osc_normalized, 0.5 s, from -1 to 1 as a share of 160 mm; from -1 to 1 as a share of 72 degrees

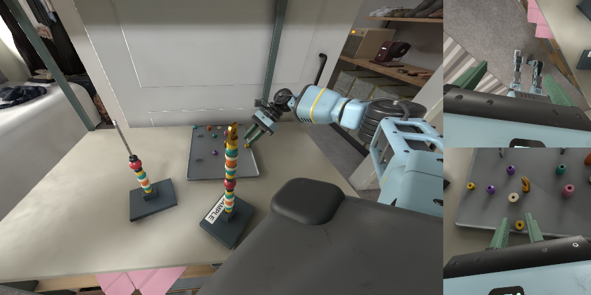R 504 -510 47, 26 63 -73, 92 -38 0, 32. L 318 181 287, 0 0 -100, 0 -100 0, 110. Base. Head -43 40. Camera 183 -58 462, 56 -52 -65, -68 -73 0

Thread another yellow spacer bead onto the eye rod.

[0.000, -0.002, -0.140, 0.000, 0.000, 0.000, 0.42, 0.000, 0.000, 0.000, 0.000, 0.000, 0.000, -1.00, 0.000, 0.000, 0.000, 0.000, 0.000]
